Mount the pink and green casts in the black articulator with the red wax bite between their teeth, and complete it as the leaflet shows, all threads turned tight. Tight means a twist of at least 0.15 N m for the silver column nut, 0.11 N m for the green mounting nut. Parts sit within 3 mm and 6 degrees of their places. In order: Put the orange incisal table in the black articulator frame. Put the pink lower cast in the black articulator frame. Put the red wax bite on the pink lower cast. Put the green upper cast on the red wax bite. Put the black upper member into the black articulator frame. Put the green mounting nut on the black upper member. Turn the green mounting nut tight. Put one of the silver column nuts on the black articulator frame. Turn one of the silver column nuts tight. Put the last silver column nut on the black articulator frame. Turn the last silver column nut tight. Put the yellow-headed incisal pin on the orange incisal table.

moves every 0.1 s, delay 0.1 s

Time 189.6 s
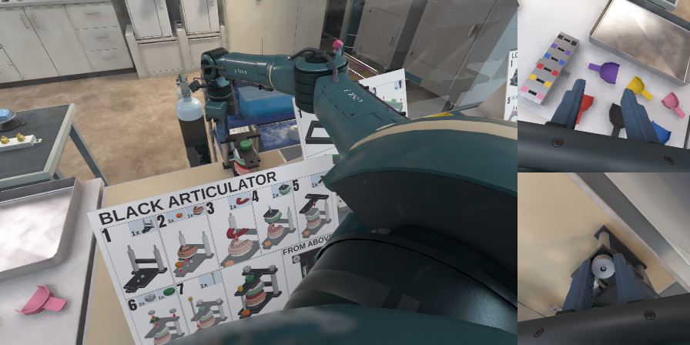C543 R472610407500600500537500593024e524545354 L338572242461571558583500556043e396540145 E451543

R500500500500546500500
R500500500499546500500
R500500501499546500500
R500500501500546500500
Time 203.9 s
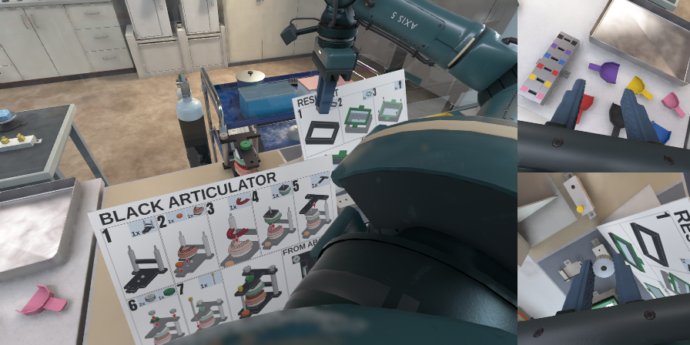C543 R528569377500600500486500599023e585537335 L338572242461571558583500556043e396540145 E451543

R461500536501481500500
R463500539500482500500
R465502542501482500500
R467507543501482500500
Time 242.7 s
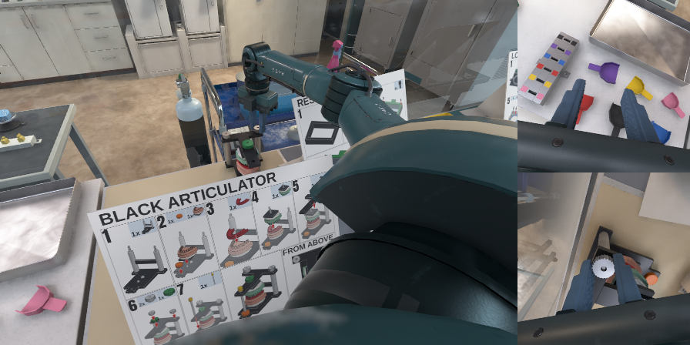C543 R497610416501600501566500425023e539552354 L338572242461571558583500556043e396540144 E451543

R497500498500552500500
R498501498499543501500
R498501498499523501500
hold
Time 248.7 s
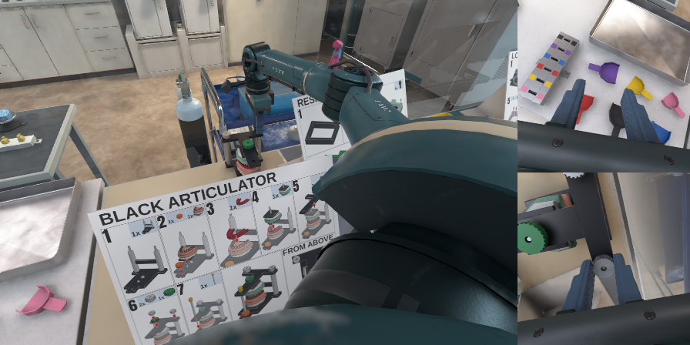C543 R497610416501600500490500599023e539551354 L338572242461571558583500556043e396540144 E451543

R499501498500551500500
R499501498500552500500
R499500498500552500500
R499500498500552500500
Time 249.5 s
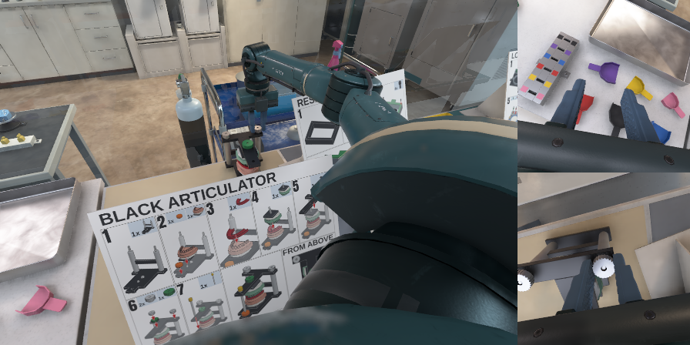C543 R497610416501600501599499514023e539552353 L338572242461571558583500556043e396540144 E451543

R498501498499551500500
R498501498499551500500e499498499
R498501498500551500500
R498501498500552500500
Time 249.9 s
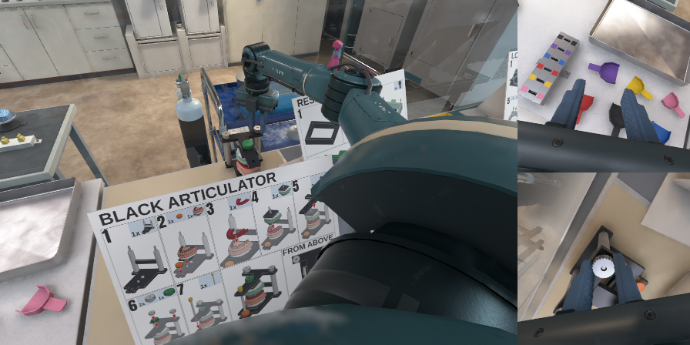C543 R497610416501600501581499442023e539551354 L338572242461571558583500556043e396540144 E451543

R498501498500552501500
R498501498500551501500
R497501498499545500500
R497501498499526500500
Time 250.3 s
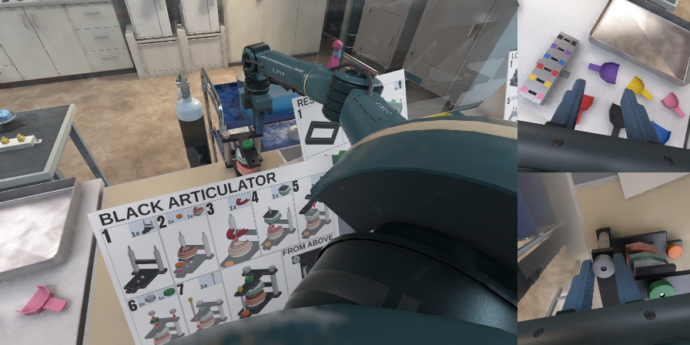C543 R497610416502600501522501402023e539552354 L338572242461571558583500556043e395540144 E451543

R497501498499509501500
hold
hold
R500500500500500500500
hold
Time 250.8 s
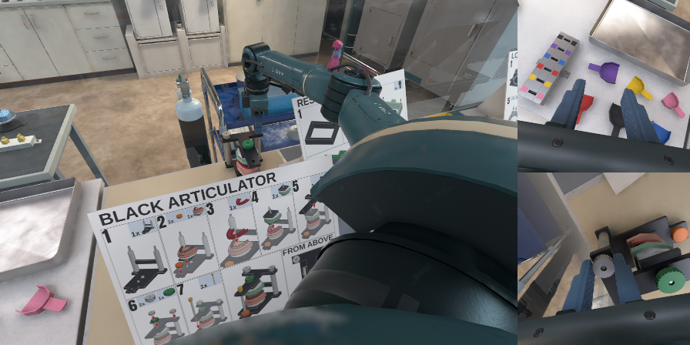C543 R497610416501600501513500401023e539552354 L338572242461571558583500556043e396540144 E451543

hold
hold
R499500500500500500510
R499500500500500500507
hold
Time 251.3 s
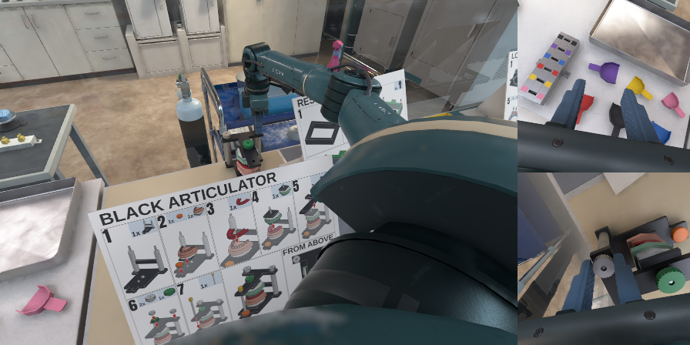C543 R497610416501600501513500401032e538552354 L338572242461571558583500556043e396540145 E451543

hold
R500500500500496500500
R499500499500478500500
R498500498499459500500
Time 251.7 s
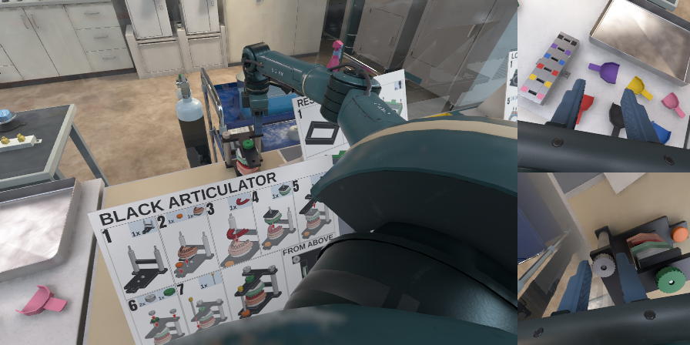C543 R497610416501600501519500402030e539552354 L338572242461571558583500556043e396540145 E451543

R499500498499450500500
R500500499500449501500
R501500500500449501500
R501501500500449500500
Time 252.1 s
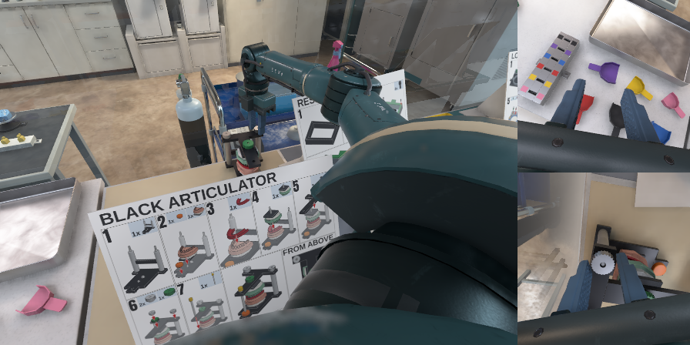C543 R497610415501600500580500440030e539552354 L338572242461571558583500556043e396540145 E451543

R500500500500448500500
R500500500500449500500
R500500500500449500500
R500500500500448500500
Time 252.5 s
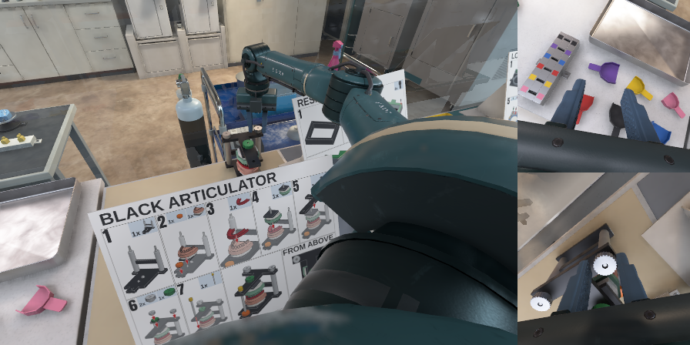C543 R497610415501600500599499512030e539551354 L338572242461571558583500556043e396540145 E451543

R500500501500448500500
R500500501500449500500
R500500500500449500500
R501499500500448500500
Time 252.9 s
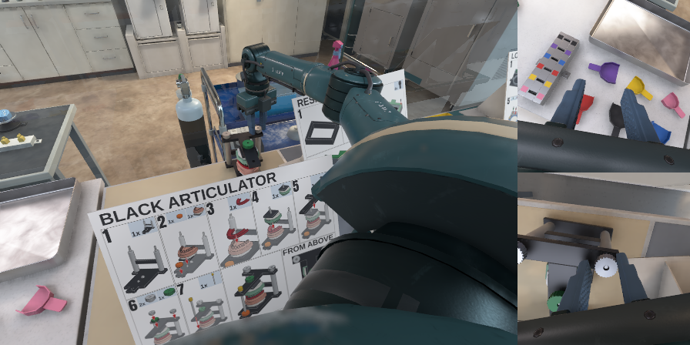C543 R497610416501600500563499577030e539551354 L338572242461571558583500556043e396540145 E451543

R500499500499448500500
R500500501499449500500
R500501501500449500500
R500500500500449500500
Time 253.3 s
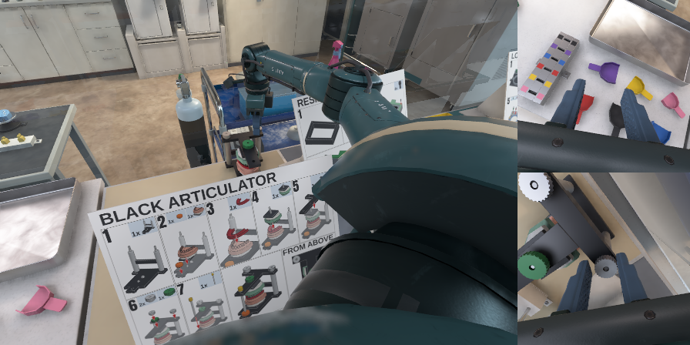C543 R497610416501600500492500600030e539551354 L338572242461571558583500556043e396540145 E451543

R500500500500449500500
R500500500500449500500
R500500500499449500500
R500500500499448500500
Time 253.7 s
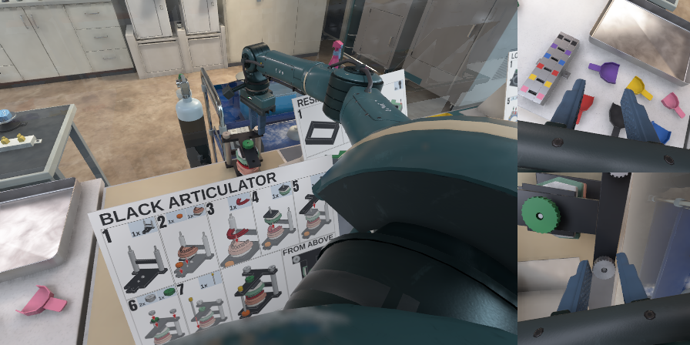C543 R497610416501600501425500566030e539550354 L338572242461571558583500556043e396540145 E451543

R499500500500448500500
R499500500500449500500
R500500501500449500500
R500500500499452500500
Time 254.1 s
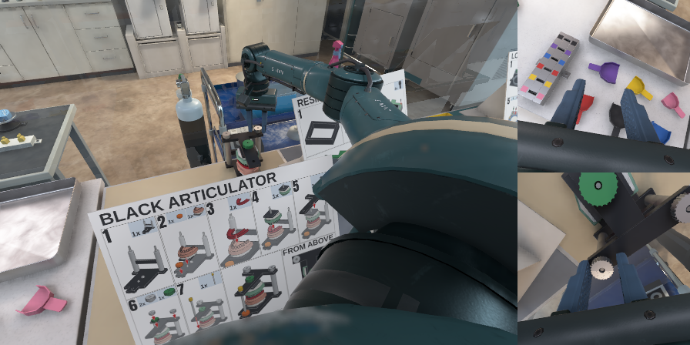C543 R497610416501600501400501496030e539550354 L338572242461571558583500556043e396540145 E451543

R500500500499470500500
R500500500500489500500
hold
R500500500500500500488
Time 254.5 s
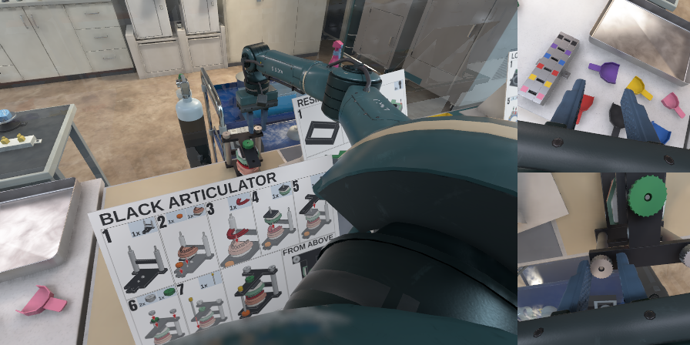C543 R497610416501600500408501460030e539550354 L338572242461571558583500556043e396540145 E451543

hold
hold
hold
R498500499500503500500
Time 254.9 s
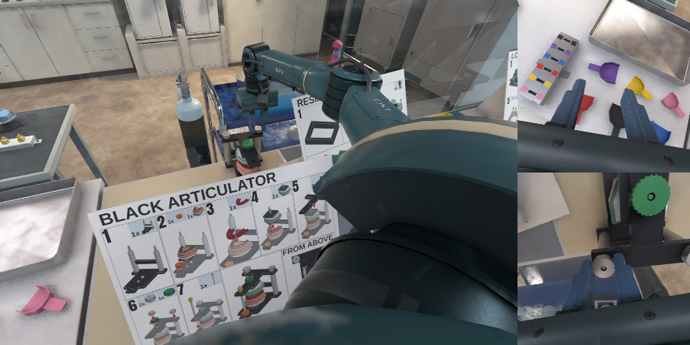C543 R497610416501600500408501460024e538550354 L338572242461571558583500556043e396540144 E451543

R498500499500521500500
R498500499500541500500
R498500499500550500500
R498500499500551500500
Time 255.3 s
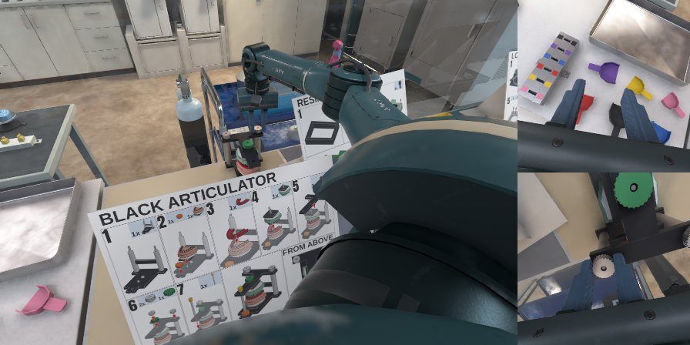C543 R497610416501600500400501499024e538550354 L338572242461571558583500556043e396540144 E451543

R498500499501552500500
R498500499501552500500
R498500499500552501500
R499500499500552501500
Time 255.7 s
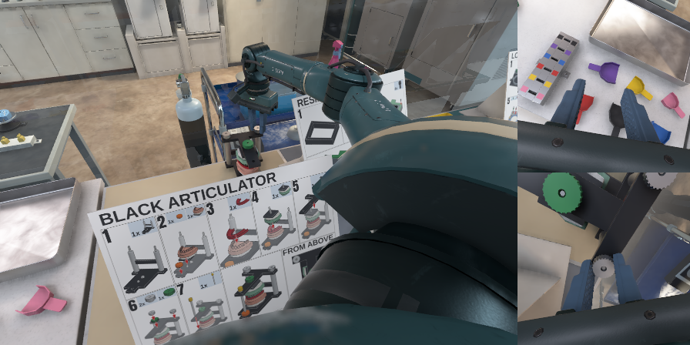C543 R497610416502600501427501568024e539551354 L338572242461571558583500556043e396540144 E451543

R499500499500552500500
R499500499500552500500
R499500498500552500500
R499500498500552500500
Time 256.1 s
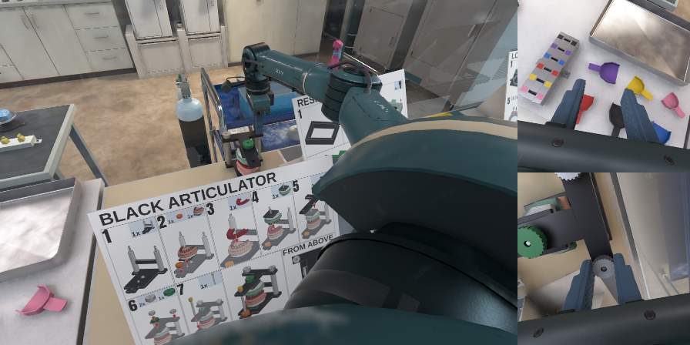C543 R497610416501600500495500600023e539551354 L338572242461571558583500556043e396540144 E451543

R499500498500552500500
R499500498500552500500
R499500498500551500500
R499500497500552500500
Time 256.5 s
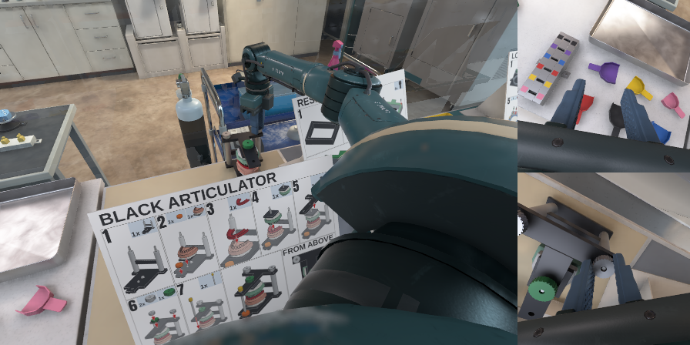C543 R497610416501600500565499576023e539551353 L338572242461571558583500556043e396540144 E451543

R499500497500552500500
R499501497500552500500
R499501497499552500500
R499501497499552500500
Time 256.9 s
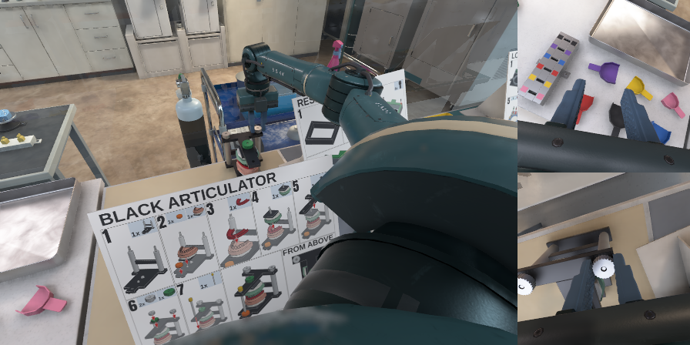C543 R497610416501600501600499509023e539552353 L338572242461571558583500556043e396540144 E451543

R498501497499552500500
R498501498499552500500
R498501498499551500500
R498501498500551500500e501497500
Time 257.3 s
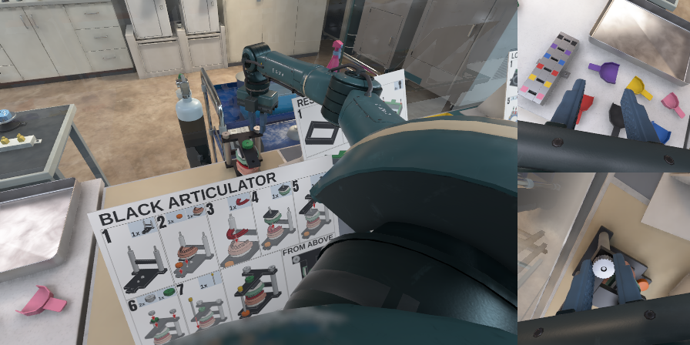C543 R497610416501600501578500437023e538552353 L338572242461571558583500556043e396540144 E451543

R497501498500552500500
R497501498499548500500
R497501498499530501500
R497501498499511501500
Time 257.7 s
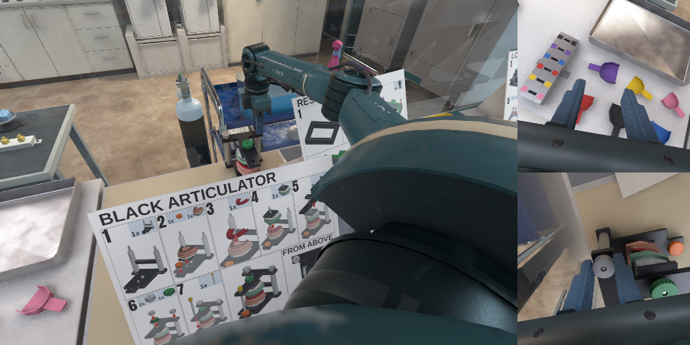C543 R497610416502600501519500402023e538552354 L338572242461571558583500556043e395540145 E451543

hold
R497500498500500500500
hold
hold
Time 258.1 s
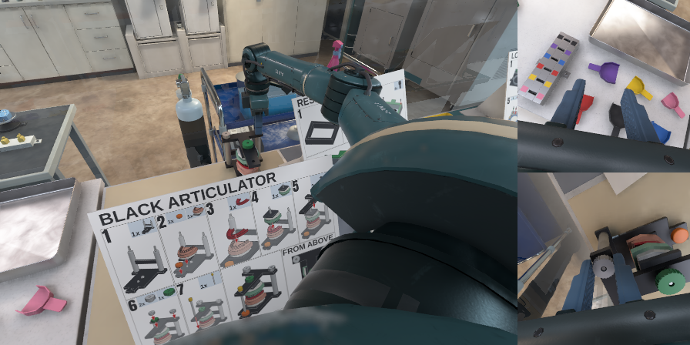C543 R497610416502600501514501401023e539552354 L338572242461571558583500556043e396540144 E451543

R500500500500500500500
hold
hold
hold
R500500500
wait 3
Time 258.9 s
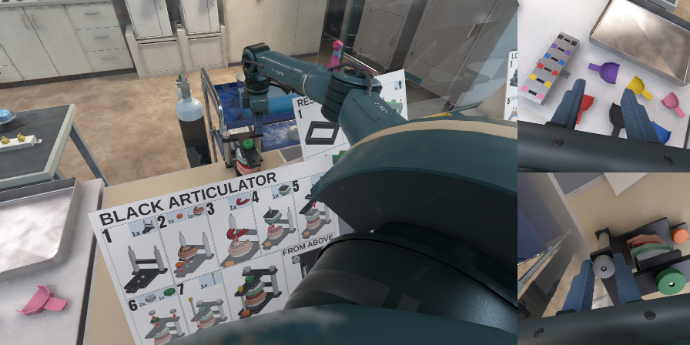C543 R497610416502600501514501401023e539552354 L338572242461571558583500556043e396540145 E451543

R500500500500500500510
R500500500500500500507
hold
R499500499499486501500
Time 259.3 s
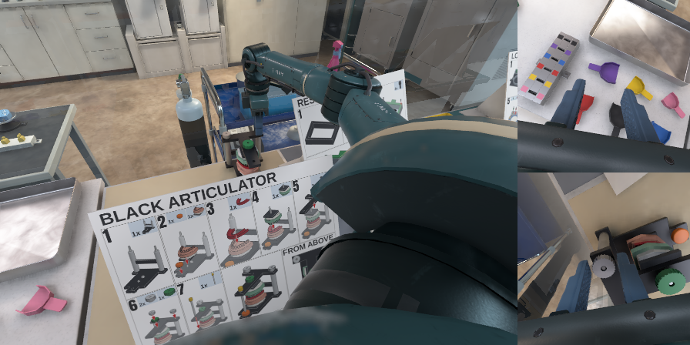C543 R497610416502600501514501401030e539552354 L338572242461571558583500556043e396540145 E451543

R498500498499464501500
R498500499500451500500
R499500499500447500500
R500500500500446500500
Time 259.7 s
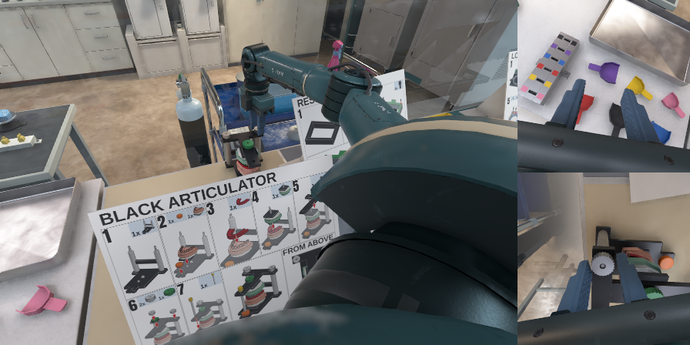C543 R497610416501600500571499429030e539552354 L338572242461571558583500556043e396540145 E451543

R501500500500446500500
R500500500500446500500
R500500500500446500500
R500500500499446500500
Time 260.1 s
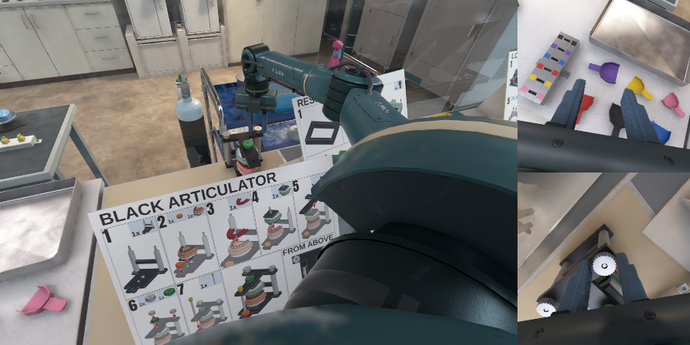C543 R497610415501600501600499502030e539551354 L338572242461571558583500556043e396540145 E451543

R501500500499446500500
R500500500500446500500
R500500501500447501500
R500499501500460500500
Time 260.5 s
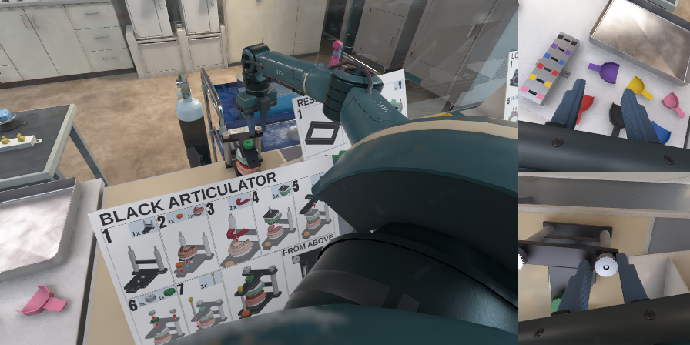C543 R497610416501600500568499573030e539551354 L338572242461571558583500556043e396540145 E451543

R500500500500482500500
R500500500500496500500
R501500500500500500488
R500500500
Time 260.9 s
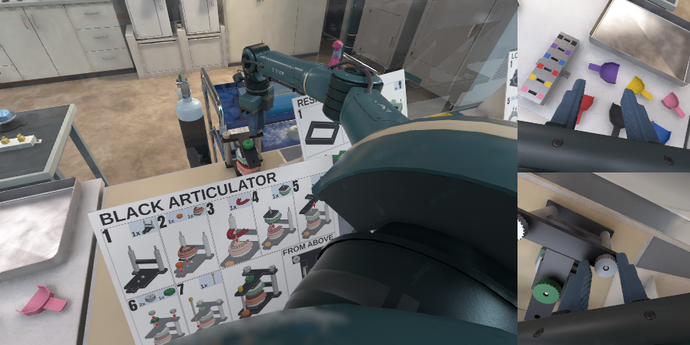C543 R497610416501600501555499583029e539551354 L338572242461571558583500556043e396540145 E451543

hold
hold
hold
R498500498500513500500
R498500498500532500500
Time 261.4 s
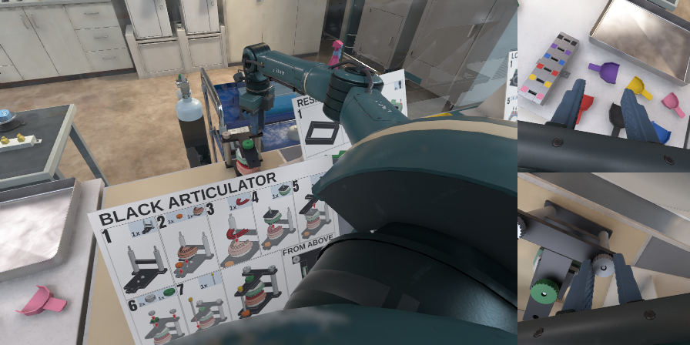C543 R497610416501600501557499582024e539551354 L338572242461571558583500556043e396540144 E451543

R498501498500545501500
R498501498500549501500
R498501498500550500500
R498500498499549500500
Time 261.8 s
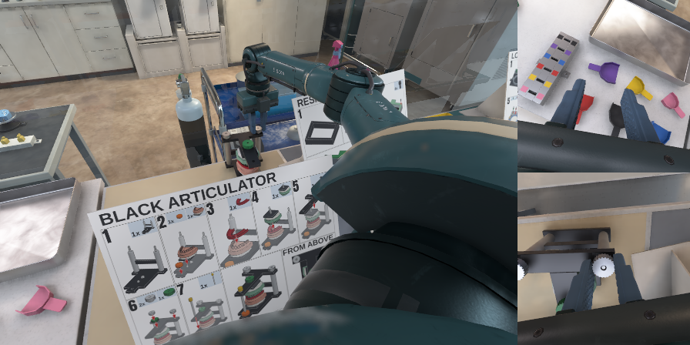C543 R497610416501600501595499531024e539551354 L338572242461571558583500556043e396540144 E451543

R498500498499537500500
R498500498499518500500
hold
hold
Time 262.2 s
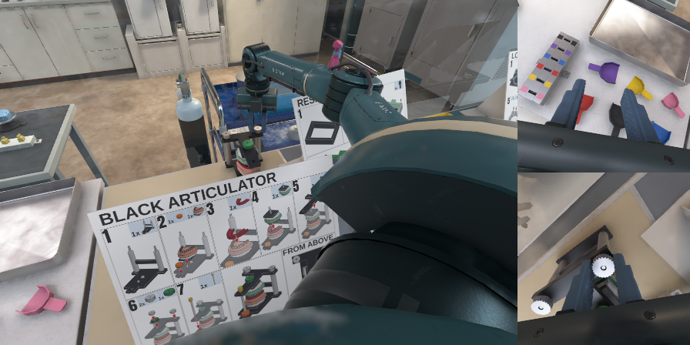C543 R497610416501600501599499489024e539551354 L338572242461571558583500556043e396540144 E451543

R498500498500511500492
R498500498500521500500
R498501498500525501500
R498501498499525501500
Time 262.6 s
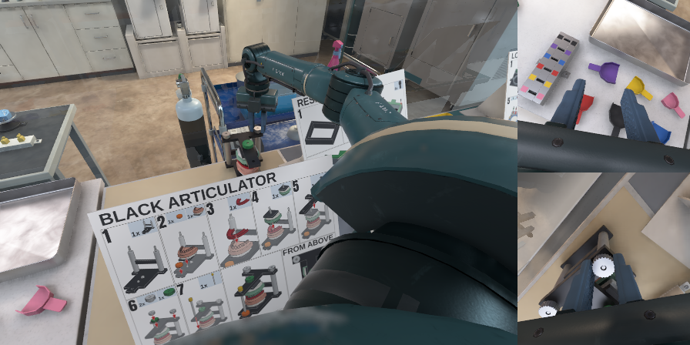C543 R497610416501600501595499470024e539552353 L338572242461571558583500556043e396540144 E451543

R498500498499525500500
R498500498500526500500
R498501498500526500500
R498501499499524500500
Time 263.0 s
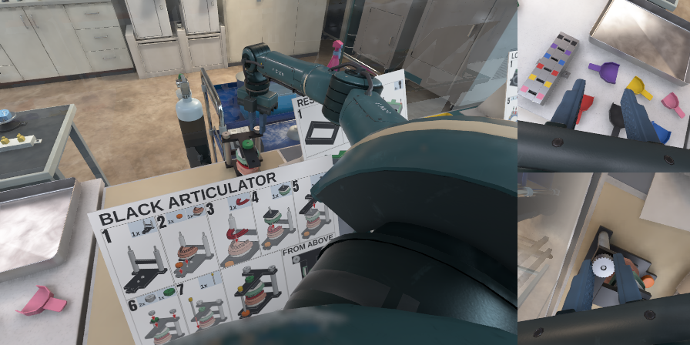C543 R497610416501600501578500437024e539552353 L338572242461571558583500556043e396540144 E451543

R498500498499515500500
hold
hold
hold
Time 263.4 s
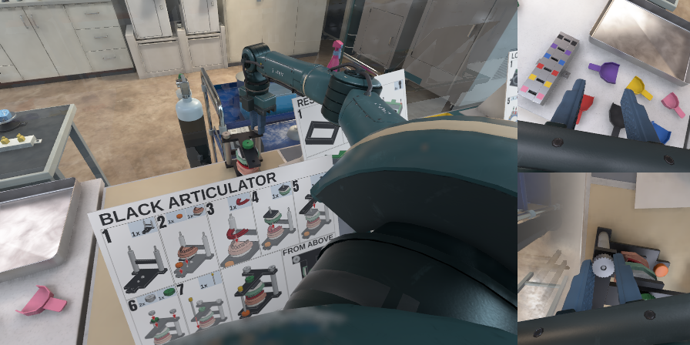C543 R497610416502600501565500424024e539552353 L338572242461571558583500556043e396540144 E451543

R498500498500511501500
R498500498500520501500
R498500498499524500500
R498500498499524500500
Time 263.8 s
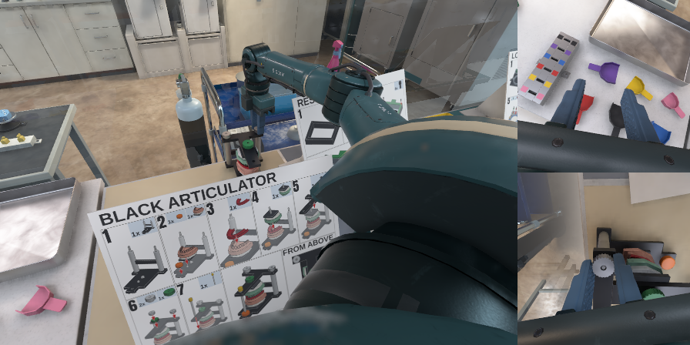C543 R497610416501600501546500411024e539552353 L338572242461571558583500556043e396540144 E451543

R498500498500524500500
R498500498500523501500
R498501499499515501500
hold
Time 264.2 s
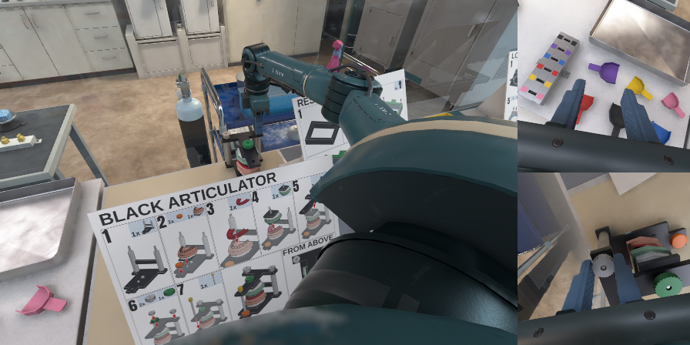C543 R497610416501600501518500402024e539552353 L338572242461571558583500556043e396540144 E451543

R498500498500502500500
hold
hold
R500500500500500500500
hold
